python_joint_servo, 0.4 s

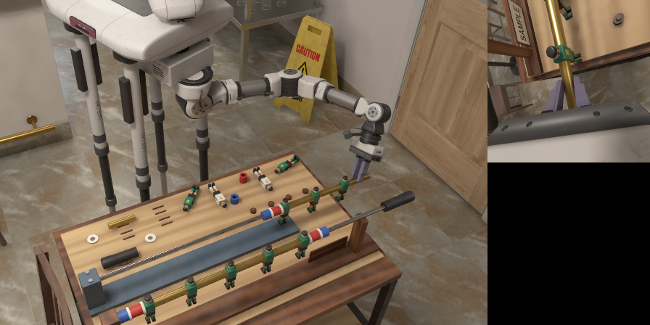R joints -67 88 79 74 66 87 107, 801 205 128, 15 -50 -85, -88 33 -34, 20. Torso joints 587. Base. Camera 1338 -1047 1371, -47 57 -68, 75 66 4
arm.servo_j([-1.173, 1.538, 1.386, 1.289, 1.150, 1.520, 1.873])
arm.gripper.move(0.020)
torso.move(0.587)
base.move(0.000, 0.000, 0.000)

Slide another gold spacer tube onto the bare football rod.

arm.servo_j([-1.212, 1.527, 1.391, 1.488, 1.159, 1.454, 1.725])
arm.gripper.move(0.034)
